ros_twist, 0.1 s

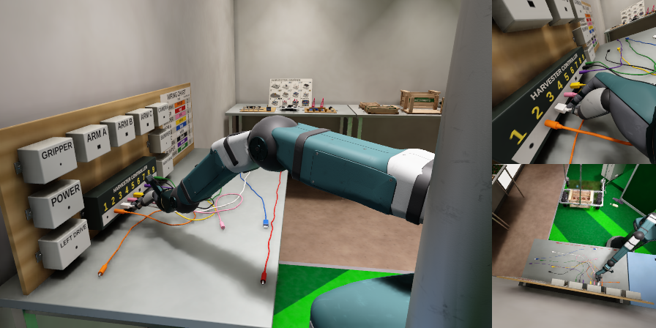R 736 524 69, 22 87 -44, 97 -25 0, 0, tips 8 49 121, 17 50 125, 7 46 63. Base. Camera -219 334 491, 94 -15 -31, -16 -99 -1

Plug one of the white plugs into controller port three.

twist: {linear: {x: 0.000, y: 0.000, z: 0.000}, angular: {x: 0.00, y: 0.00, z: 0.00}}
gripper: {position: 0.000}
thumb: {thumb_x: 0.000, thumb_y: 0.000, thumb_z: 0.000}
index: {index_x: 0.000, index_y: 0.000, index_z: 0.000}
middle: {middle_x: 0.000, middle_y: 0.000, middle_z: 0.000}
cmd_vel: {linear: {x: 0.000, y: 0.000}, angular: {z: 0.00}}
